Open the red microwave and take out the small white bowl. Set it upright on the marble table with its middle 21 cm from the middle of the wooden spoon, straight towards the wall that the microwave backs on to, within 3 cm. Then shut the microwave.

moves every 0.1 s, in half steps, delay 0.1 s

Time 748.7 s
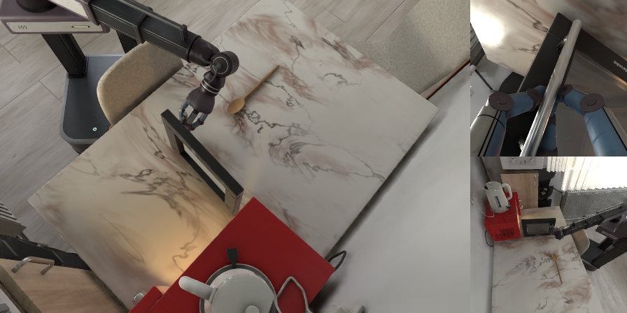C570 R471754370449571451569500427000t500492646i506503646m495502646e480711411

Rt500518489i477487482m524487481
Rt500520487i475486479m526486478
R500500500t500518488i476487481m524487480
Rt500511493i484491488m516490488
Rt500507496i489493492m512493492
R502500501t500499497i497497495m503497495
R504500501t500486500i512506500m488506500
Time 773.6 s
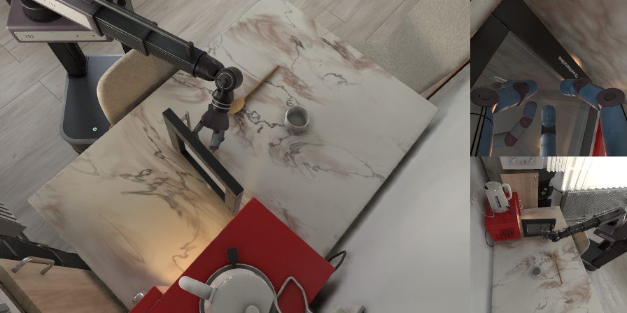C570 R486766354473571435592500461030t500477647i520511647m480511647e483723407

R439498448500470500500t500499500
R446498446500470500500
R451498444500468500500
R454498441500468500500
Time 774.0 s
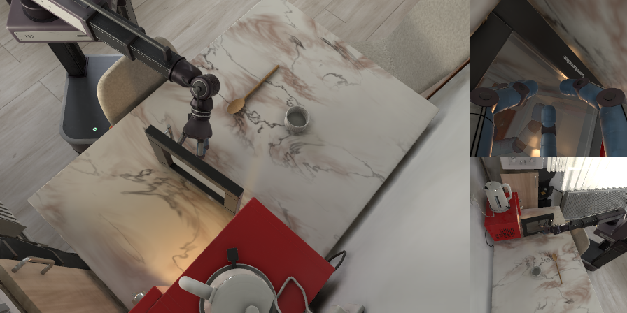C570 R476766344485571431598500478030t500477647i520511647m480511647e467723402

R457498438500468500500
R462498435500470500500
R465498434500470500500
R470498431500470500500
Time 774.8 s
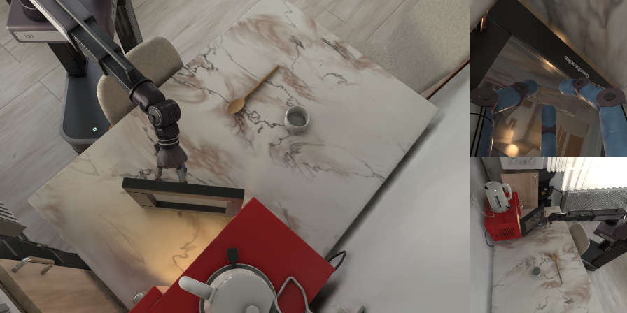C570 R465766320512571430598500517030t500477646i520511647m481511646e442723383

R493498424500470500500
R497500425500470500500
R504500425500470500500
R507498427500468500500
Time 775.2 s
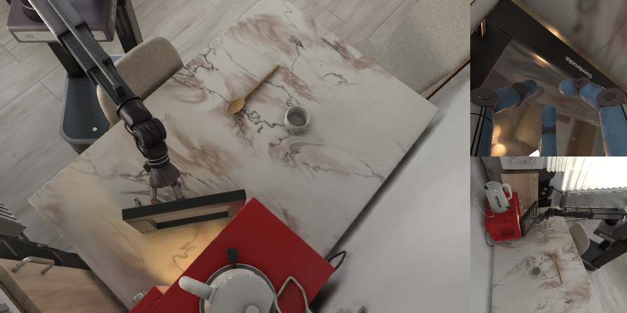C570 R464766307525571434593500535030t500477646i520511647m481511646e435723369

R512498426500468500500
R517500428500468500500
R523498430500470500500
R527498431500470500500m499500500
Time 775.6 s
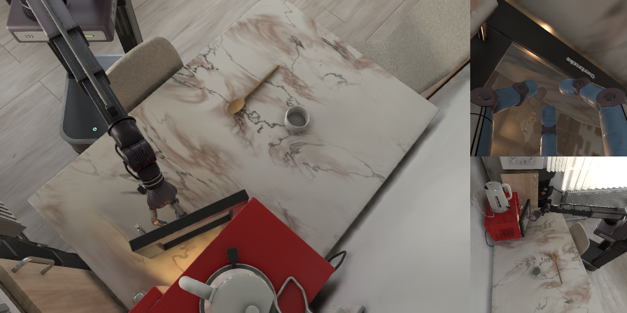C570 R467766294537571440585500553030t500477646i520511647m481511646e431723354

R528498435500470500500
R526500447500474500500
R522500459500480500500
R520500473500486500500
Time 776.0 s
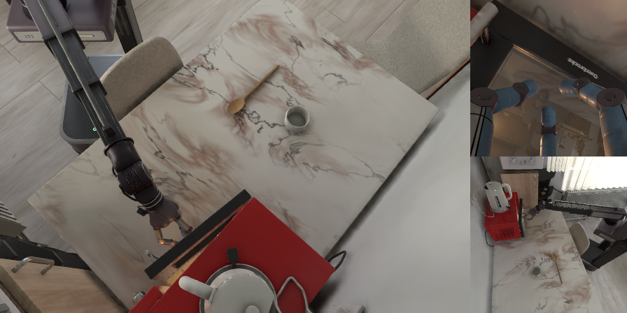C570 R472766283547571447574501567030t500477646i520511647m480511646e431723339

R514498477501488498500
R513498481501490498500
R510500482500492500500
R508500490500494500500
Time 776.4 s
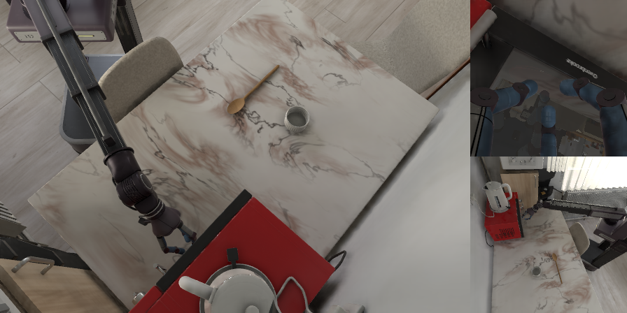C570 R475766279551571451569500572030t500477646i520511647m480511646e431723332

R504500495
hold
hold
R487500515t500497500i502502500m496502501
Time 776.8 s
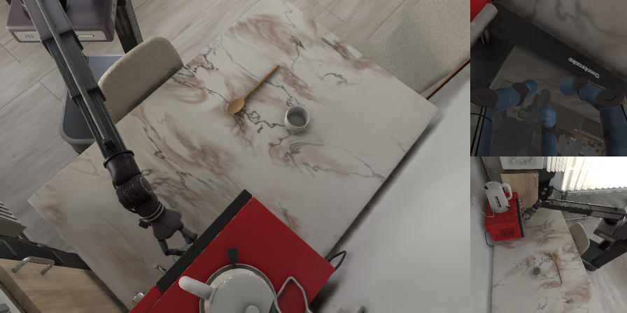C570 R476766278552571452568500574030t500477646i520511647m481511646e431723330

R469500530t500491500i507504500m490505501
R446500550t500486500i512507500m487508500
R433500562t500483500i515509500m485509500
R428500567t500483500i516509500m485509500
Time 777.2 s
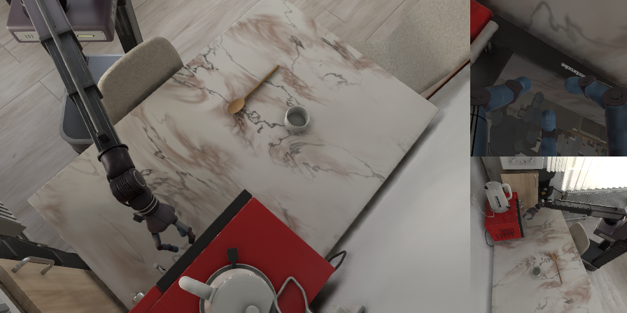C570 R470766284552571452568500574050t500467647i527516647m471516647e427723334

R430500565t500488500i512507500m489506500
R443500553
R458500539
R476500522
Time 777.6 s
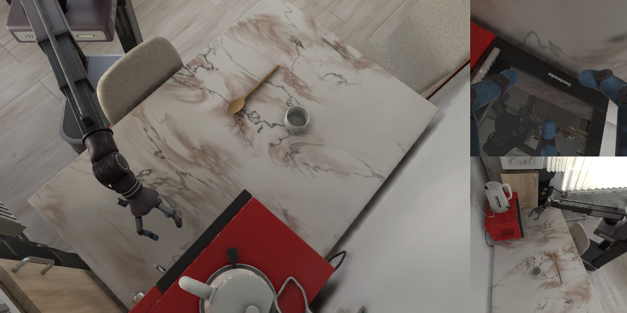C570 R458766295552570452568500574079t500453647i541524647m459524647e415723346

hold
hold
hold
hold
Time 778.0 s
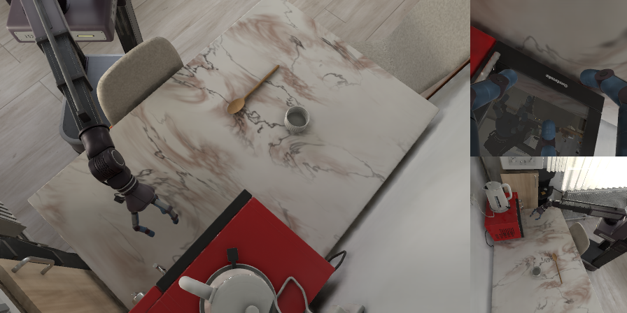C570 R456766297552570452568500574080t500452647i541524647m459524647e413723349

hold
hold
hold
hold
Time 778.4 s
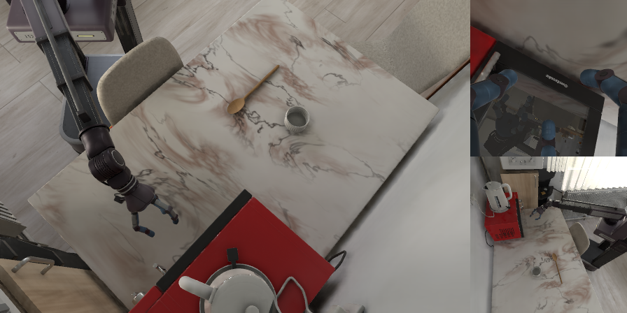C570 R456766297552570452568500574080t500452647i541524647m459524647e413723349

hold
hold
hold
hold
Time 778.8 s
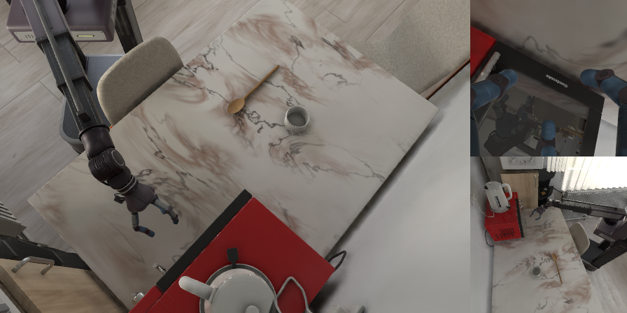C570 R456766297552570452568500574080t500452647i541524647m459524647e413723349

done
